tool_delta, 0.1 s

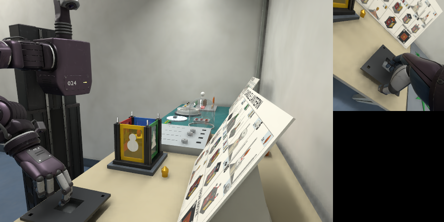R -247 281 419, -1 100 1, 95 2 -30, 49, tips 12 8 104, 20 70 105, 5 70 106, -8 34 55, -19 34 49. Base. Camera 287, 0 20 98, 100 -2 0

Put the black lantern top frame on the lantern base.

R500501514500500500500t500501500i500500500m500500500r500500500l500500500 B500500500
